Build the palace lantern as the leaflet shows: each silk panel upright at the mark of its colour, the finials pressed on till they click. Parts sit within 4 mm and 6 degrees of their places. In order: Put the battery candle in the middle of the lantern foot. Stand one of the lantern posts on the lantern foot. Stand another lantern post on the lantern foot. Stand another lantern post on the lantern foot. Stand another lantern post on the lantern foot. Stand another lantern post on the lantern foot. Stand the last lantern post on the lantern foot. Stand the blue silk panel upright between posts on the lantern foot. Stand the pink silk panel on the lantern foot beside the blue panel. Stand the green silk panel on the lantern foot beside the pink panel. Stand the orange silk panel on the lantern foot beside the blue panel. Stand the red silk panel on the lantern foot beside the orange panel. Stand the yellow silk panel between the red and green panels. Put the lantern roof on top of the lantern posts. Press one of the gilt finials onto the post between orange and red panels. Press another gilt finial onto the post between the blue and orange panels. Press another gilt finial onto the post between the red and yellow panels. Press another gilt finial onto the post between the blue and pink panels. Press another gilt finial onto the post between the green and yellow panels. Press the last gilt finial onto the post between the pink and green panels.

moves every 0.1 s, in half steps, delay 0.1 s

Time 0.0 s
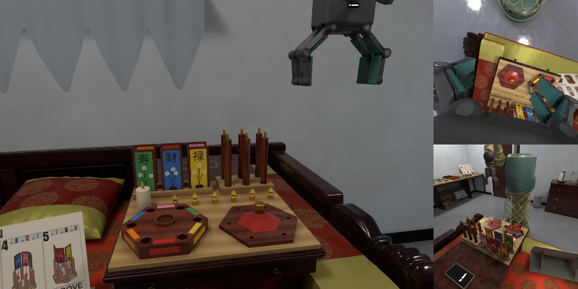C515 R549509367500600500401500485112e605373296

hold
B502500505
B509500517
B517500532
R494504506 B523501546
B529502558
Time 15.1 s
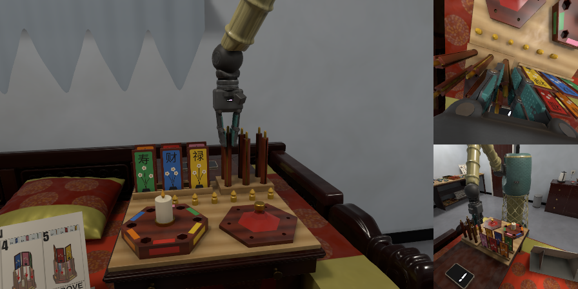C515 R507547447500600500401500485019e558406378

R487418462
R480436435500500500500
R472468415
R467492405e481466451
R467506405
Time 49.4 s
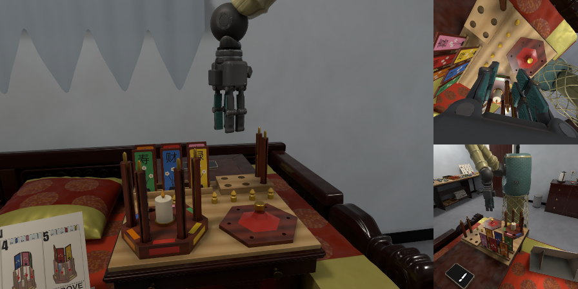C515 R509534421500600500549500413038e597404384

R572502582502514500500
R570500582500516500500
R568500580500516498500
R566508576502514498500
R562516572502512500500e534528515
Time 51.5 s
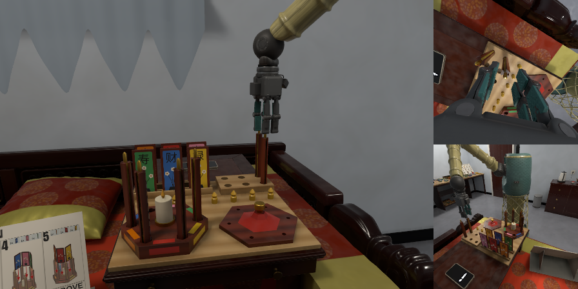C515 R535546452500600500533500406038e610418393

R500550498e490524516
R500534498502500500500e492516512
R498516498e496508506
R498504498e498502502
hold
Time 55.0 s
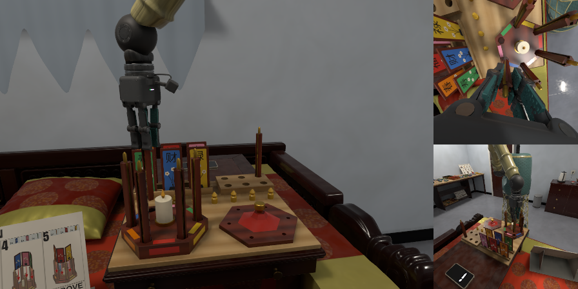C515 R456541405500600501464501407019e540406368

hold
hold
hold
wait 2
R502514502
R504530504
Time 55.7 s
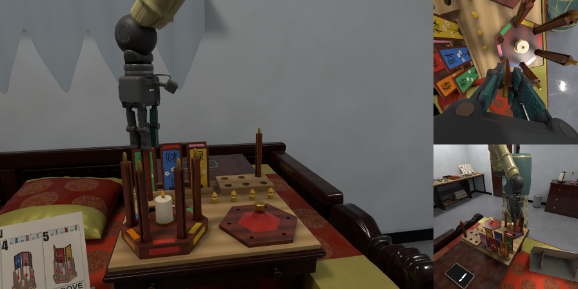C515 R456542405500600501464500407019e539407369

R502536502
R500532500
R500526498
R500522498
R500520500
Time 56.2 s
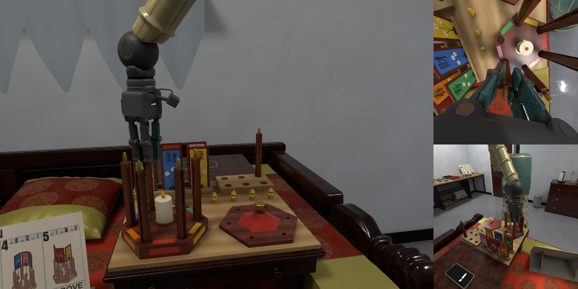C515 R456551405500600501464500407019e536411370

R500516500
R500508500
hold
R500502498
hold
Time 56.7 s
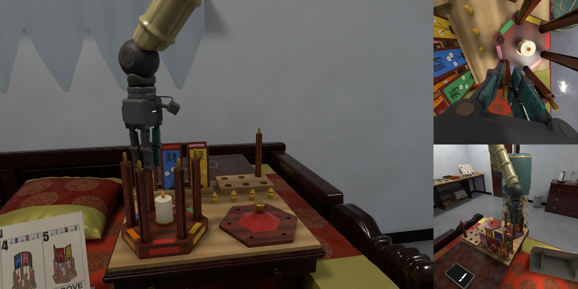C515 R456553405500600501464500407019e535412371

R500502500498500500519
hold
R500502500500500500500
hold
hold
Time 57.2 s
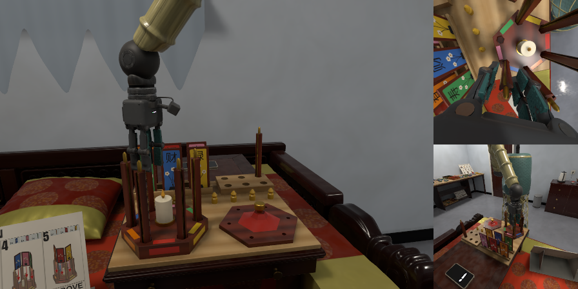C515 R456554405500600500464500407038e535413371

hold
hold
R500476500
R500450498
R502424498e532464489
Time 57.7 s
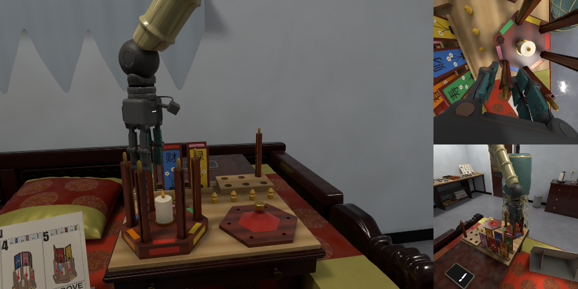C515 R456550405500600500464500407038e537410370

R506412502
R525418523500504500500
R547434537498508500500
R567462550498510500500
R576486562500512500500
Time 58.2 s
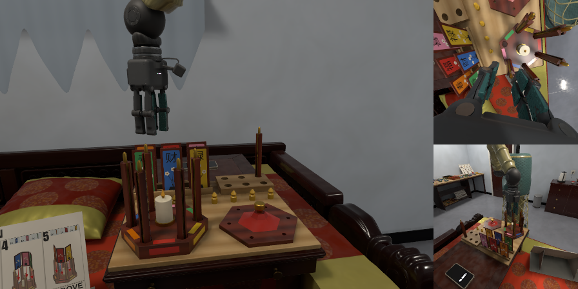C515 R464530411499600500460500408038e551400369

R578502562500514498500
R578504562500514498500
R578504560500512500500e553504526
R578504560500512500500e553506526
R580506562500514498500e547506521
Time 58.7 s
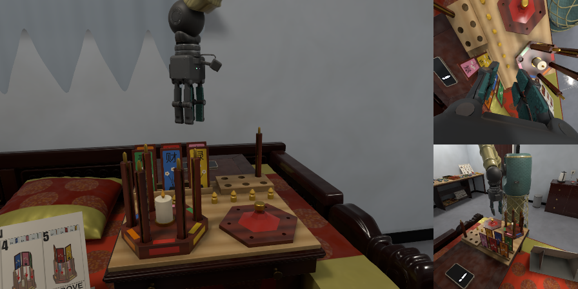C515 R485530428499600500449499414038e566400376

R578506560502514498500e545508519
R578506560502512500500e546508517
R580504560500512500500e545510519
R578504560500514498500e543512519
R578506562500514498500
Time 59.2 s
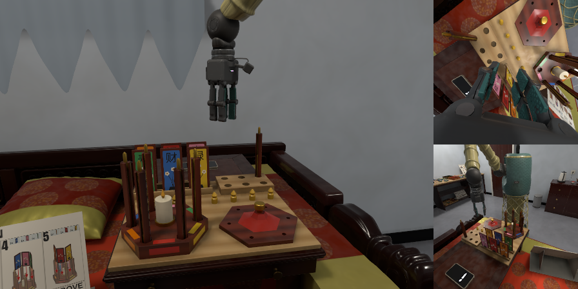C515 R507532446499600500439499421038e579403382

R578506560502512500500
R578508560502512500500
R574514556500512498500
R565524552500510498500
R545530535
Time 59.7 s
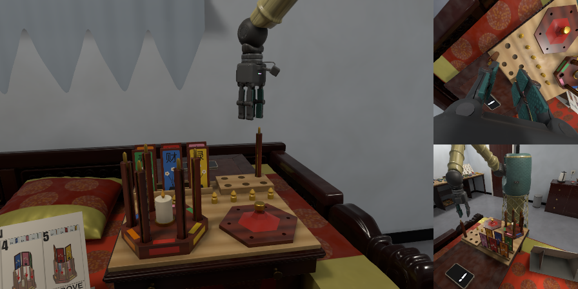C515 R528535463500600500430500429038e590409388

R524530517502502500500
R506516504
hold
hold
R500500498
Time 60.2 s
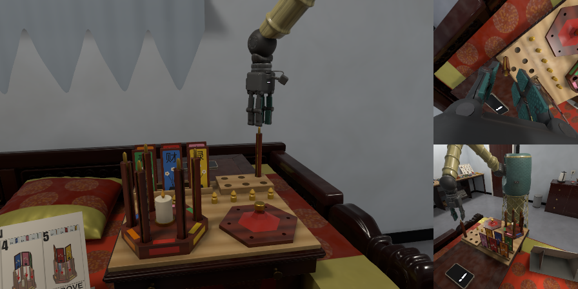C515 R533540467500600501429500430038e590411389

hold
hold
hold
hold
hold
R500518500500494500500
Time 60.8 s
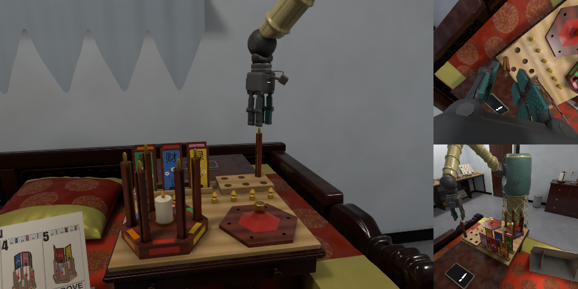C515 R533540467500600501429500430038e590411389

R498538498500488500500
R498556500500490500500e499532522
R500560500500494500500e497536524
R500552498
R498534500
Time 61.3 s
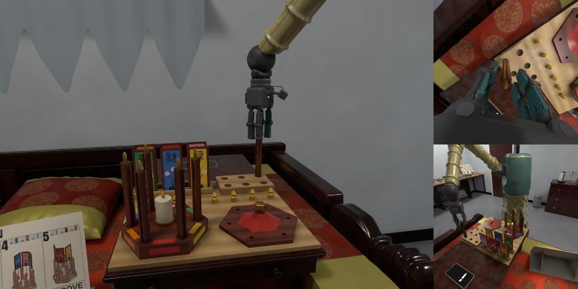C515 R533554467500600500434500425038e589419395

R498514498
R500502498
hold
R500500500500500500472
hold
